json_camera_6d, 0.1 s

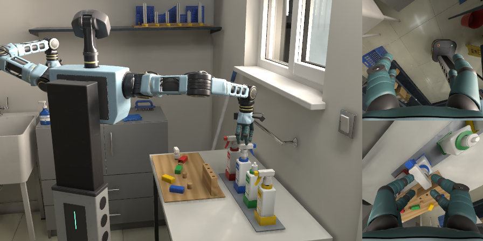R 287 88 1763, 0 96 28, -44 25 -86, 32, tips 19 -24 131, 19 24 131, -19 24 131, -19 -24 131. L -686 -194 2111, 0 96 28, 95 8 -30, 112, tips 19 66 131, 19 -66 131, -19 -66 131, -19 66 131. Base. Camera 840, 0 -96 -28
{"right": {"position": [0.287, 0.088, 1.763], "rotation": [0.896, 0.128, -0.425, -0.444, 0.252, -0.860], "gripper": 0.032, "thumb": [0.019, -0.024, 0.131], "index": [0.019, 0.024, 0.131], "middle": [-0.019, 0.024, 0.131], "ring": [-0.019, -0.024, 0.131]}, "left": {"position": [-0.686, -0.194, 2.111], "rotation": [0.310, -0.267, 0.912, 0.951, 0.083, -0.299], "gripper": 0.112, "thumb": [0.019, 0.066, 0.131], "index": [0.019, -0.066, 0.131], "middle": [-0.019, -0.066, 0.131], "ring": [-0.019, 0.066, 0.131]}, "base": [0.000, 0.000, 0.000]}

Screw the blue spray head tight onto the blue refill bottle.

{"right": {"position": [0.288, 0.094, 1.765], "rotation": [0.999, -0.015, 0.034, 0.037, 0.280, -0.959], "gripper": 0.031, "thumb": [0.019, -0.024, 0.131], "index": [0.019, 0.024, 0.131], "middle": [-0.019, 0.024, 0.131], "ring": [-0.019, -0.024, 0.131]}, "left": {"position": [-0.686, -0.194, 2.111], "rotation": [0.310, -0.268, 0.912, 0.951, 0.082, -0.299], "gripper": 0.112, "thumb": [0.019, 0.066, 0.131], "index": [0.019, -0.066, 0.131], "middle": [-0.019, -0.066, 0.131], "ring": [-0.019, 0.066, 0.131]}, "base": [0.000, 0.000, 0.000]}
